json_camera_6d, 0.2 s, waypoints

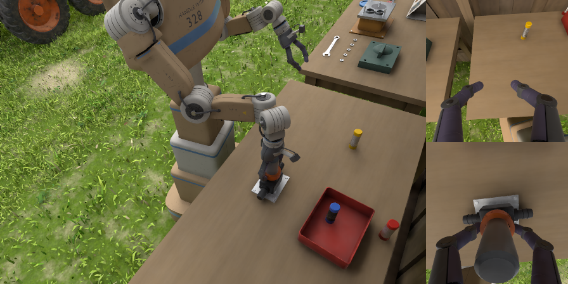R 195 95 938, 11 66 74, -68 59 -42, 52, tips 0 -34 146, 0 34 146. L 364 -321 1142, 59 76 29, -59 64 -49, 50, tips 0 33 146, 0 -33 146. Base. Camera 1711, -11 -66 -74
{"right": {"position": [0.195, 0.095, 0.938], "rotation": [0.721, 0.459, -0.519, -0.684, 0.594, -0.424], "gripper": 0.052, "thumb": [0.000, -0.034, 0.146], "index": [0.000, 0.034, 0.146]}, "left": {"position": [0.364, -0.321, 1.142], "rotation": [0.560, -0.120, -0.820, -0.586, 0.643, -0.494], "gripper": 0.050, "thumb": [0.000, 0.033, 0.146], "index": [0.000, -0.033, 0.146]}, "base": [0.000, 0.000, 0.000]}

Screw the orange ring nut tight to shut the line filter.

{"right": {"position": [0.196, 0.095, 0.939], "rotation": [0.275, 0.698, -0.661, -0.955, 0.278, -0.104], "gripper": 0.036, "thumb": [0.000, -0.014, 0.141], "index": [0.000, 0.002, 0.136]}, "left": {"position": [0.364, -0.322, 1.142], "rotation": [0.559, -0.120, -0.820, -0.586, 0.643, -0.494], "gripper": 0.050, "thumb": [0.000, 0.034, 0.146], "index": [0.000, -0.033, 0.146]}, "base": [0.000, 0.000, 0.000]}
